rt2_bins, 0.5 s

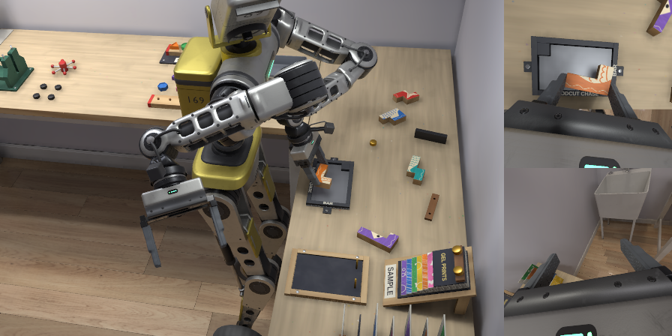R 83 -615 436, 45 -77 -46, -87 -50 -2, 110. L 244 -19 73, 41 -7 -91, -15 -99 0, 73. Base. Camera 380 -1206 1250, -20 69 -69, 98 21 -7

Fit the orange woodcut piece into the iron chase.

0 128 128 128 128 128 128 0 124 138 110 128 129 158 108 128 128 128
